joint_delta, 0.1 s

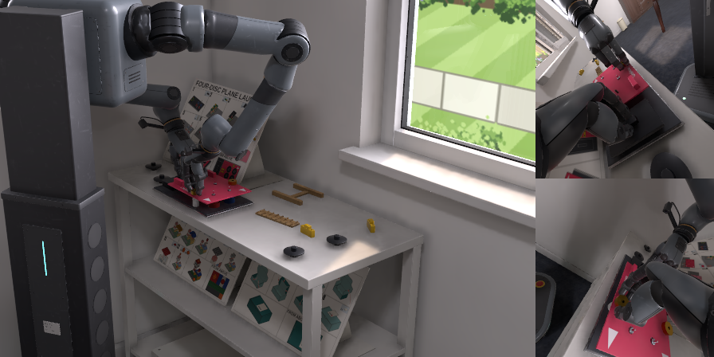R joints 57 72 -122 114 -44 -17 109, 338 -156 65, 0 -1 -100, 59 80 -1, 21, tips 17 27 123, 25 64 124, 6 64 125, -13 41 66. L joints 44 16 -60 66 84 -68 -80, 481 -47 47, 0 0 -100, 52 86 0, 9, tips 16 -33 123, 24 -58 125, 6 -58 125, -14 -43 56. Torso joints 772. Base. Camera -1542 -1036 849, 89 31 -34, 33 -94 0

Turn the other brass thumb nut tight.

R491499510496500500508482t501519494i499492497m500492496r500500497 L501496499489501501493491t501482494i499511496m500509496r500500500 B500500500
